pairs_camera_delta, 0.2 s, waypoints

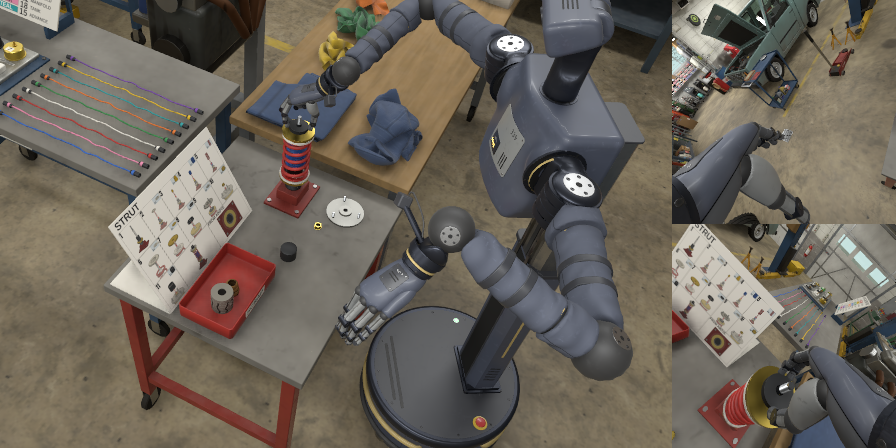R -101 -277 1835, -12 65 75, -97 -23 5, 46, tips 15 16 125, 24 78 125, 6 77 125, -10 43 56, -22 42 51. L 60 156 1147, -11 64 76, 86 -32 40, 96, tips 15 12 123, 21 -106 124, 4 -106 125, -13 -107 122, -28 -104 102. Base. Camera 1512, 11 -65 -76

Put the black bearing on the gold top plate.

R: position x=-1 y=+4 z=+5 rotation rx=-0.1 ry=+0.6 rz=+0.1 grip=-15 thumb thumb_x=+2 thumb_y=+11 thumb_z=-2 index index_x=-1 index_y=-7 index_z=-1 middle middle_x=+0 middle_y=-5 middle_z=-1 ring ring_x=+0 ring_y=+0 ring_z=+0 little little_x=+0 little_y=+0 little_z=+0 | L: position x=+0 y=+0 z=-1 | base forward=+0 left=+0 turn_left=+0.0
